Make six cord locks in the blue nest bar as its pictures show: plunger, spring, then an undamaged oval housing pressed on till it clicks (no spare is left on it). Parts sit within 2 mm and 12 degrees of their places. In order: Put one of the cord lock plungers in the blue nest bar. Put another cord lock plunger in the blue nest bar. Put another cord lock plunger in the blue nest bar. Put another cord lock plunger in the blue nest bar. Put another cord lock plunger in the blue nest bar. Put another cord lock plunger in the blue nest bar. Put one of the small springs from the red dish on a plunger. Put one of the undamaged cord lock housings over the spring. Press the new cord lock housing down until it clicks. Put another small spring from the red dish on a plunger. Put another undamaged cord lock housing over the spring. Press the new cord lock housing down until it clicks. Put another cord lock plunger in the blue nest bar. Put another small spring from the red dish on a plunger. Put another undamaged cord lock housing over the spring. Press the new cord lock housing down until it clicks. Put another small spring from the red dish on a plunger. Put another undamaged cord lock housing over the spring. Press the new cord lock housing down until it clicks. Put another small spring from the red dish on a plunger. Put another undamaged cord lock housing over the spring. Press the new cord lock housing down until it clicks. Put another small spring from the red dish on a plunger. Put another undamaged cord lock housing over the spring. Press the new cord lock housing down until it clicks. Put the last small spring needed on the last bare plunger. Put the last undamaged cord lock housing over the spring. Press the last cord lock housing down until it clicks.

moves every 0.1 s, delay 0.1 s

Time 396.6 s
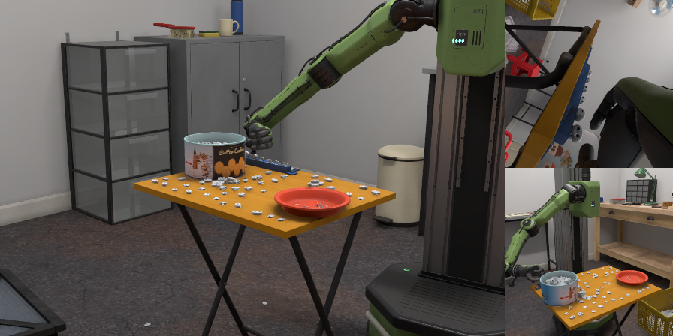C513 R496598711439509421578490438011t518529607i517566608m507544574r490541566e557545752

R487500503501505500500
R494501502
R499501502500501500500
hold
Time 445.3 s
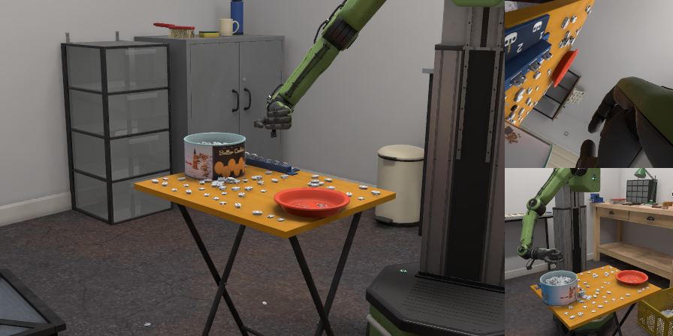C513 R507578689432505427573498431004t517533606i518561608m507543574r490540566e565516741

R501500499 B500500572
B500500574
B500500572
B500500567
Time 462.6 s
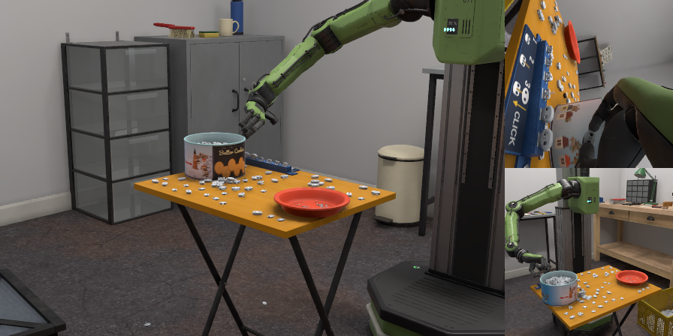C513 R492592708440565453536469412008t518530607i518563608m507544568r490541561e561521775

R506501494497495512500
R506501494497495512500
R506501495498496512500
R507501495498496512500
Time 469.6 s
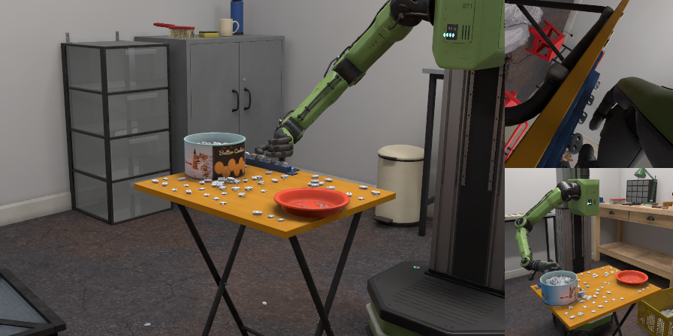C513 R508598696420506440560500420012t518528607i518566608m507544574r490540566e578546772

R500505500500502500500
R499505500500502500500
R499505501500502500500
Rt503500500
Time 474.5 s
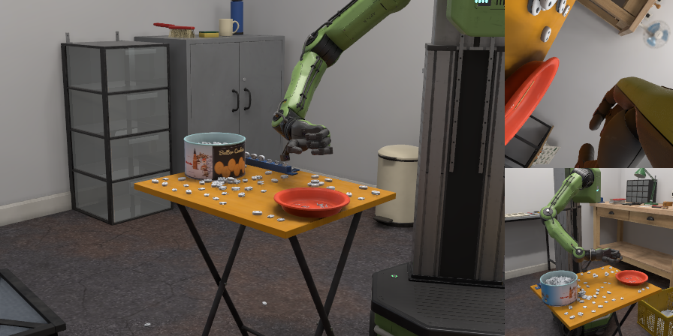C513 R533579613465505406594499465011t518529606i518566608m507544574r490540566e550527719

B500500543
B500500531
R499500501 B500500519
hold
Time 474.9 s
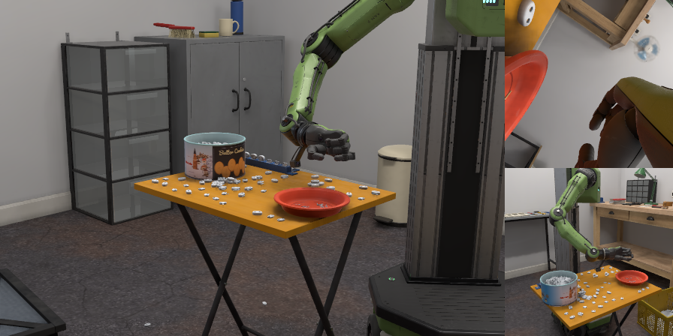C513 R543579599476505403597499476011t518529606i518566608m507544574r490540566e548527705

R499500501
hold
hold
hold
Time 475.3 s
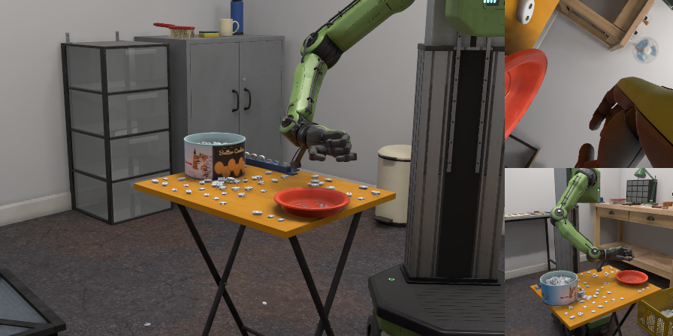C513 R543579599477505403597499477011t518529606i518566608m507544574r490540566e548527703

R497497500506498498500t500505500i501494499
R493493500513497495500
R490488500520495493500i500495500
R489486500524495491500i500497500
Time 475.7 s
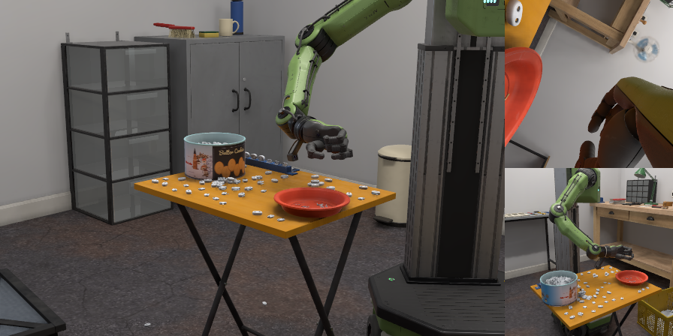C513 R541578599481518404598497480005t518533606i518560607m507544574r490540566e544522703

R490484500527495491500t500501500
R492484499528496492500t500502500
R494484498528496493500t500499500
R495483498528497493500t500502498i501496498m500500499r500500499
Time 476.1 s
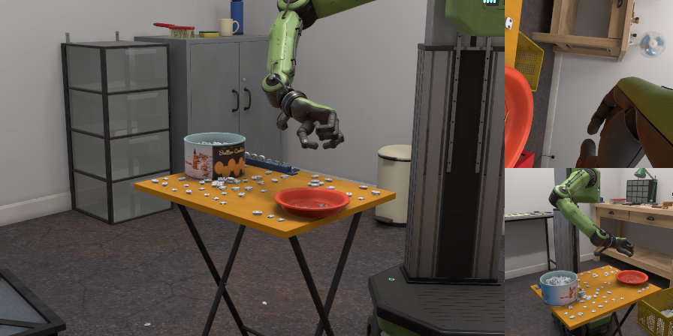C513 R537573599491556418598492484002t518535606i518558608m507544574r490540566e530500694

R497483497529498493500t500500499i500499499m499500500r500501500
R499484497529499495500t500504498i500496498m500500498r500500498
R501484496529500496500t500501501i500502501m500500501r500500501
R502483496529500496500t500502500i500499500m500501500r500500499
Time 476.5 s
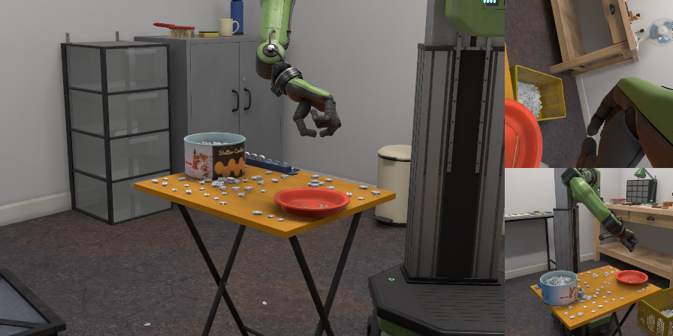C513 R537567599500585448598490483000t518536605i519555606m506543573r490540565e525477676

R503483497529501497500t500499502i500502502m500500501r500500501
R504484498529501498500
R505487498524501499500
R505490499518501499500
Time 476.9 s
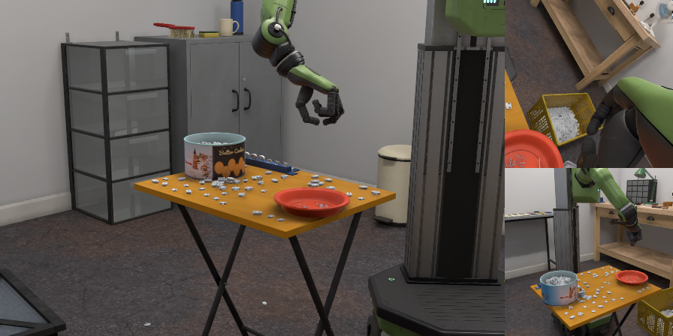C513 R538561600504599487597494479000t518536607i519557608m506544574r490540566e530463655

R503494500510501500500
hold
hold
R500500501500500500500
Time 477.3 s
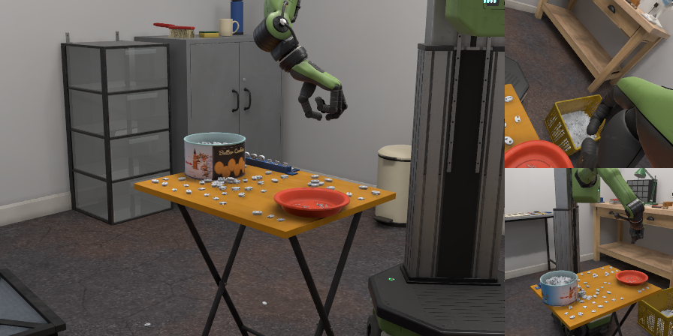C513 R539559600504600499597496477000t518536607i519557608m507544574r490540566e533460646

hold
R500503500e500503500
R500509500e500509500
R501515500e500516500
R500521499e500520500
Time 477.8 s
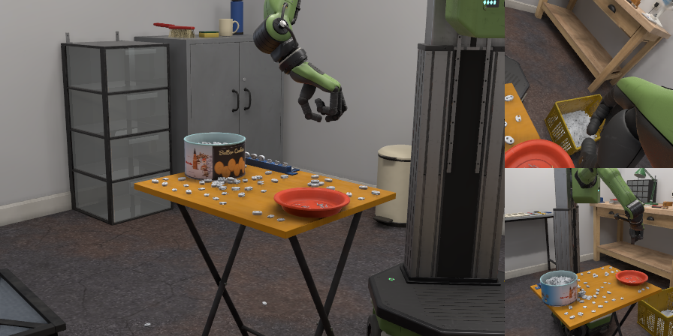C513 R539561600504600499597496477000t518536607i519557608m507544574r490540566e533461646

R500526499e500523500
R500527499e500524500
R500525499e500523500
R500525499e500523500
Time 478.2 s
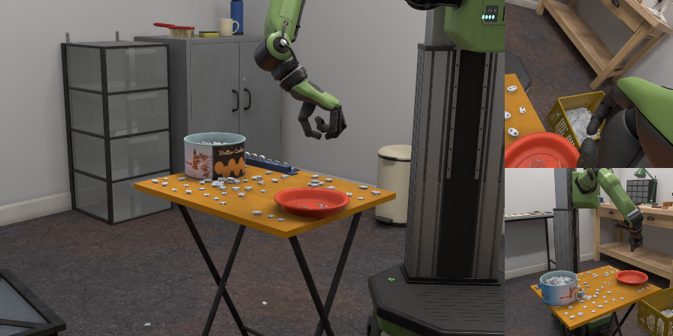C513 R539571600503600499597497477000t518536607i519557608m507544574r490540566e533471646

R500524499e500523500
R500524499e500523500
R500523499e500522501
R500523499e500522500
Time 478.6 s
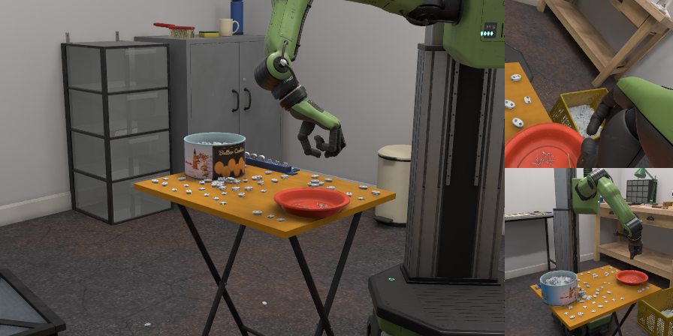C513 R539581600503600499597497477000t518536607i519557608m507544574r490540566e533481646

R500523499e500522500
R500523499e500522500
R500524499e500523500
R500523499e500522500
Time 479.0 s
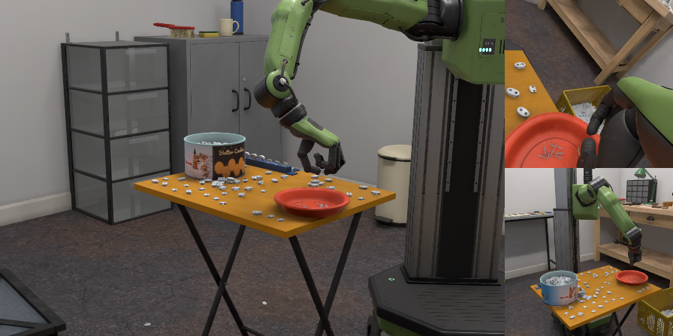C513 R539591600503600499597497477000t518536607i519557608m507544574r490540566e533491646

R500519499e500522500
R499513499e500517501
R500507499e500509500
hold
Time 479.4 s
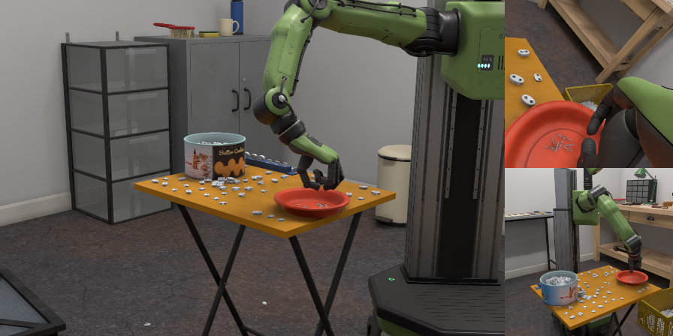C513 R539599600504600499597496477000t518536607i519557608m507544574r490540566e533500646

R501500501
hold
hold
R500501498498501501500
R500502496497502502500
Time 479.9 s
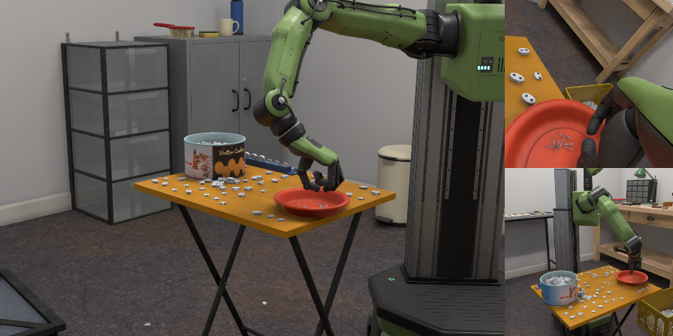C513 R539599600504600499597496477000t518536607i519557608m507544574r490540566e533500646

hold
hold
hold
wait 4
R501503500
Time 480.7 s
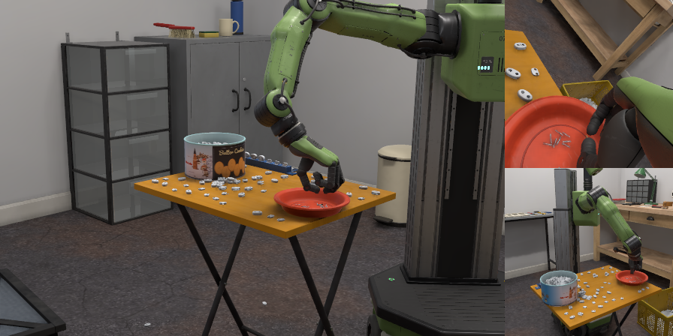C513 R539600599502600497597497475000t518536607i519557608m507544574r490540566e533500647

R501509500e500509500
R500517500e500516500
R500521499e500521500
R500520499e500520500
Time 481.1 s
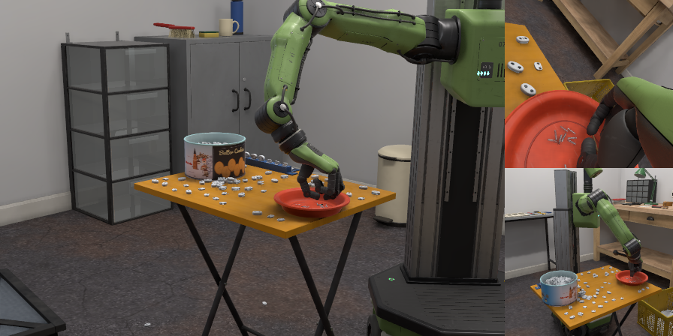C513 R539605599502600497597497475000t518536607i519557608m507544574r490540566e533504647

R500513499e500512500
hold
hold
hold
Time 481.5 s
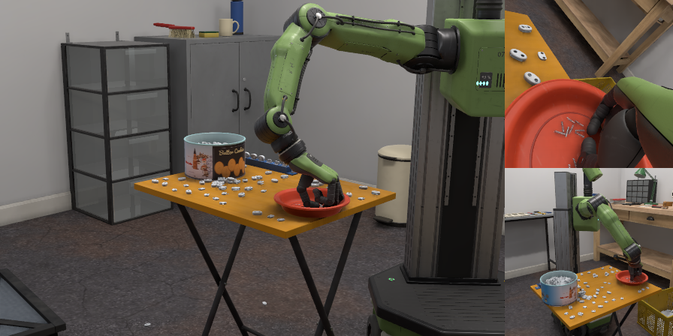C513 R539609598502600497597497475000t518536607i519557608m507544574r490540566e533510647

hold
R500500502i499501500
R500500503501499499500
R501500504501498499500
R501500504501498499500
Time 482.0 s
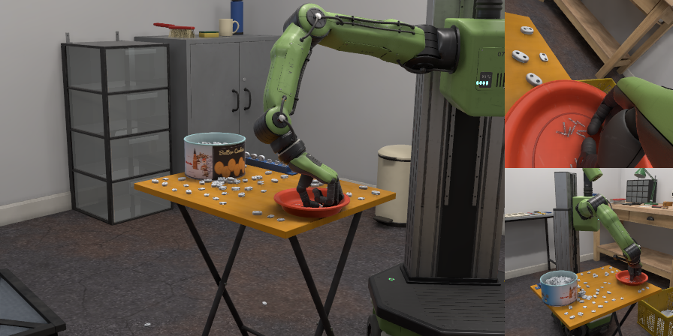C513 R539609599503600497597496476000t518536607i518558608m507544574r490540566e533510647

R501500504501498499500
R500500503501499499500
R500500502t499500500
R500500501501500500500
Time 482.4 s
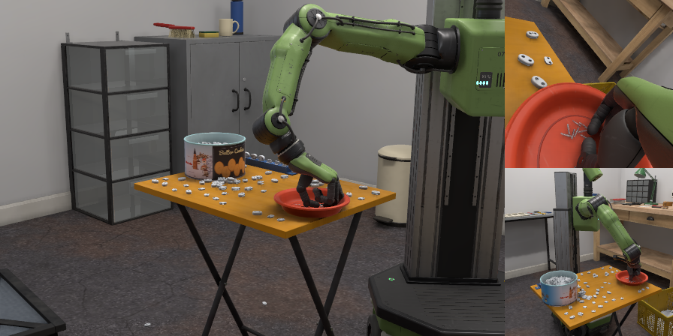C513 R539609600505600499597495478000t518536607i518558608m507544574r490540566e533510647

hold
hold
hold
R501500500t501500500
R501502500
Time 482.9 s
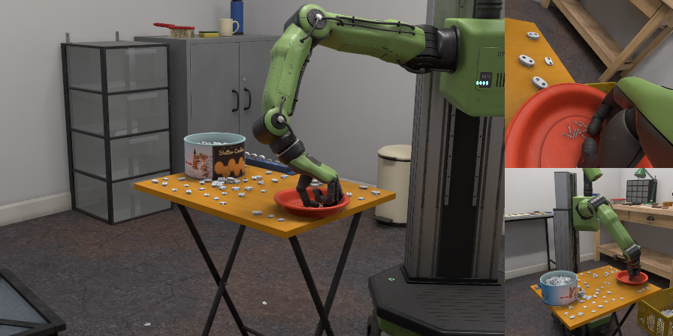C513 R539609601505600499597495478000t517536606i518558608m507544574r490540566e533510646

R500503500
hold
Rt500499500
R500502501t500501499i500498499m500500499r500500499
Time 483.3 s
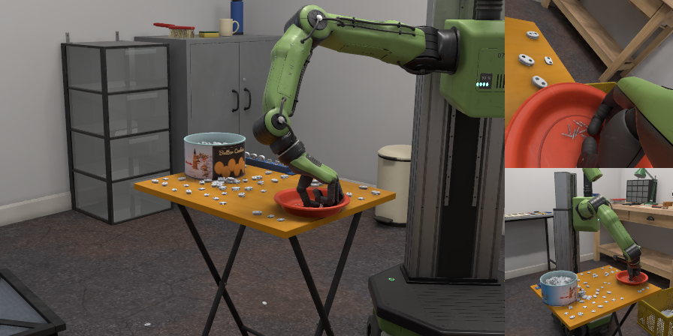C513 R539610600505600499597495478000t518537605i518558607m507544574r490540566e533511646

Rt500504498i501495498m500500497r500500497
Rt501505498i501494498
Rm500500497r500500497
Rt500502500i500498500m500500497r500500497
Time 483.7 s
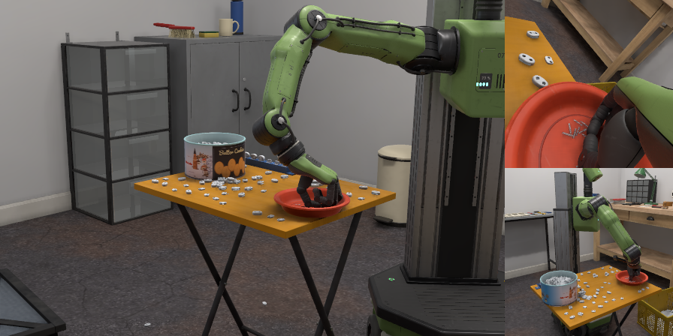C513 R539610600505600499597495478000t518540604i519554606m507544571r490540563e533511646

Rt500500501i500500501m500500497
Rm500500497r500500497
Rm500500497r500501498
Rt500501500
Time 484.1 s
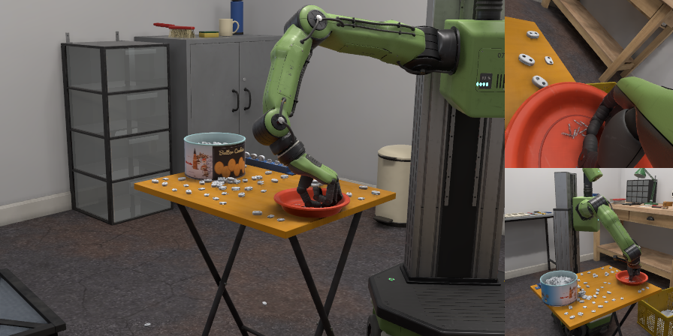C513 R539610600505600499597495478000t518540605i519554606m507544567r490540560e533511646

hold
hold
Ri500499500r500501500
Rt500502500m500501500r500501499
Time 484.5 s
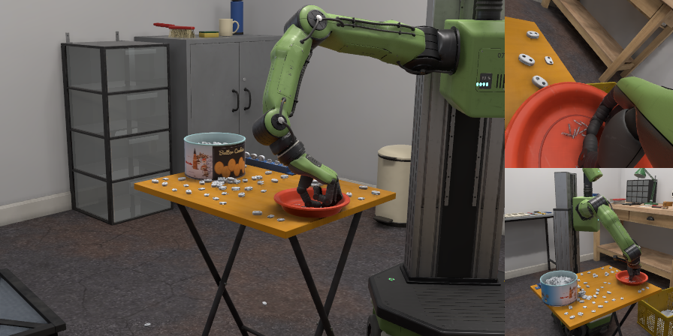C513 R539610600505600499597495478000t518540605i519554606m507544566r490541559e533511646

Rm500501499
Ri500498500
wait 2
Rt500503499r500500499
Ri500497499m500500499
Rr500501499
Rm500500499r500501499
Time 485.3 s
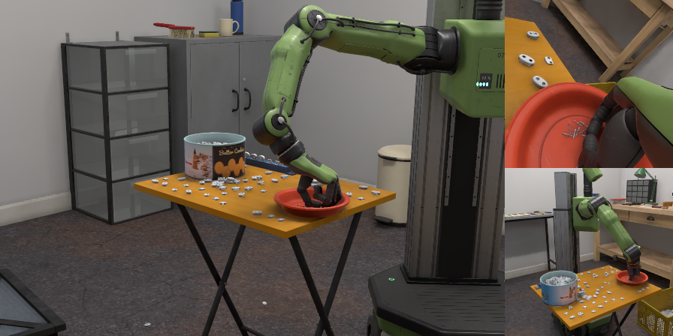C513 R539610600505600499597495478000t518540605i519554607m507545564r490542557e533511646

hold
hold
R500500500
hold
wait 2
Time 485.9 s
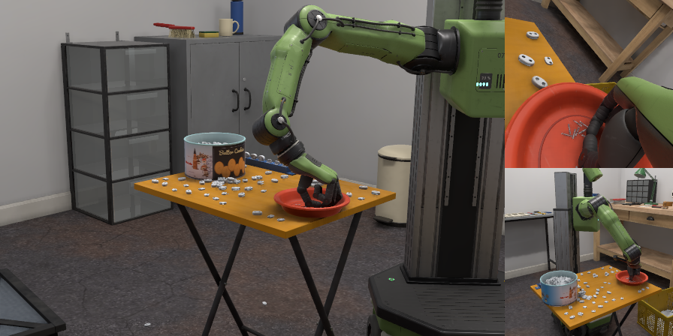C513 R539610600505600499597495478000t518540605i519553607m507545564r490543556e533511646

R500500500500500500500
hold
hold
hold
Ri500498499
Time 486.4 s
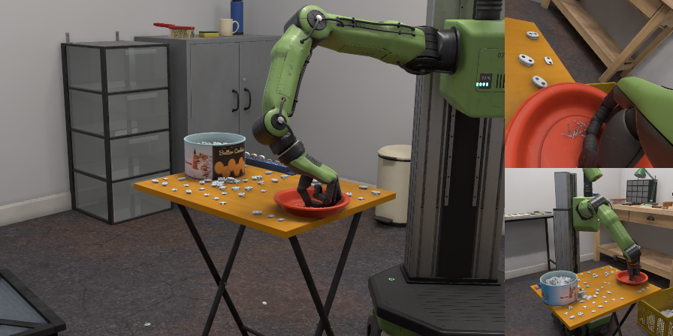C513 R539610600505600500597495478000t518540605i519553607m507545564r490543556e533511646

Rt500501500i500499500
Rt500499500i500501500
Rt500497500i500503500
Rt500496500i500504500
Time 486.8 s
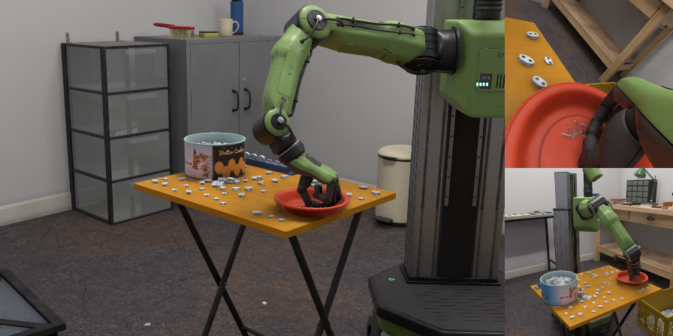C513 R539610600505600500597495478000t518540605i519554607m507545564r490543556e533511646

Rt500495500i499504500
Rt500496501
Rt500497501
Rt500497501
hold
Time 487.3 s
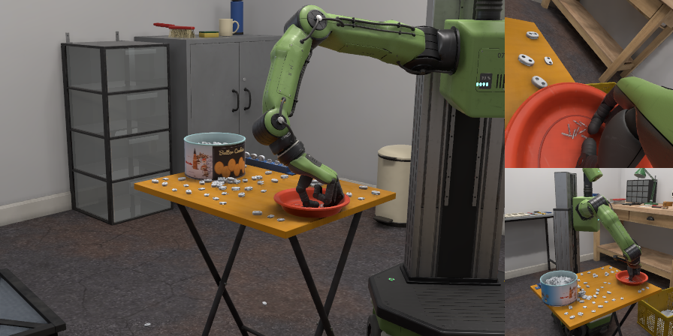C513 R539610600505600500597495478002t518535605i518558607m507545564r490543556e533511646

hold
hold
Rt500501501i500498501m499499511r500497510
Rt500503501i500496501
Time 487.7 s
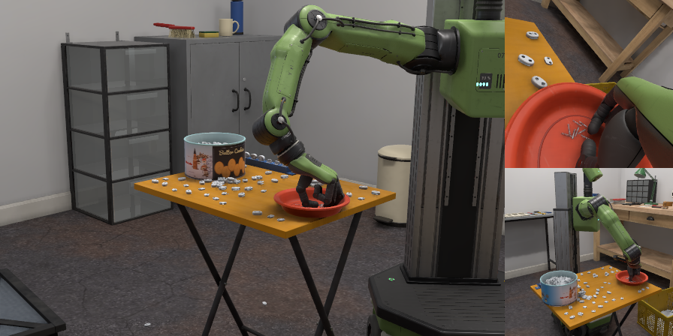C513 R539610600505600500597495478003t518534605i518558607m507544564r490543557e533511646

Rt500503501
Rt500503500i501495500
Rt500503500i501495500
hold
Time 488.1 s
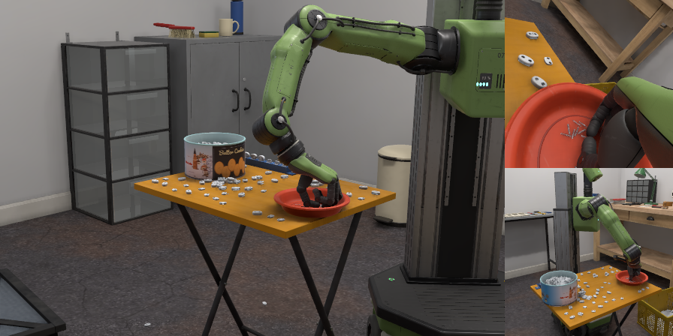C513 R539610600505600500597495478000t518537606i519554608m506543574r490540566e533511646

Rt500502500
Rt500503500
Rt500504500
Rt500500499i500498499m500500499r500500499
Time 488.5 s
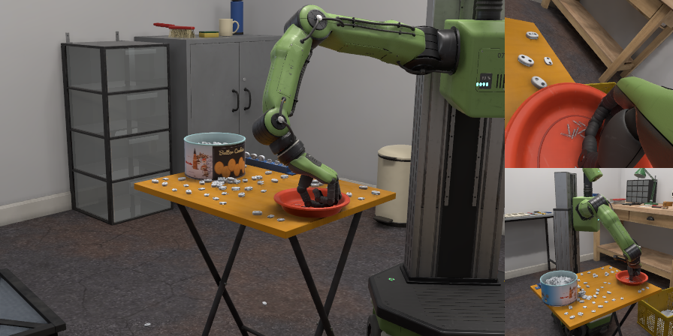C513 R539609600505600500597495478000t518539606i520551608m506543575r490540566e533511646

Rt500501498i500497498m500500497r500500497
hold
Rt500503499m500500497r500500497
Rm500500497r500500497
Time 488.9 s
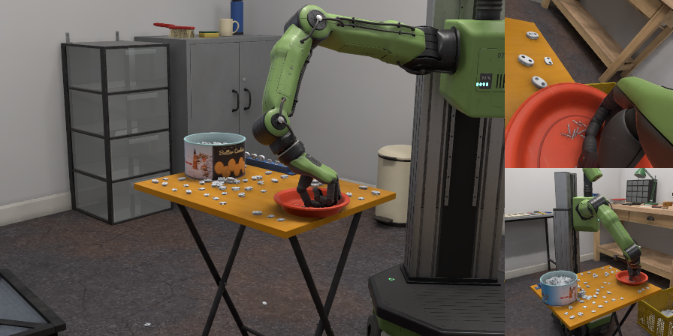C513 R539610600505600500597495478000t517539605i519551607m506544572r490540564e533511646

hold
Rm500500497r500501498
hold
hold
R500496500e500496500
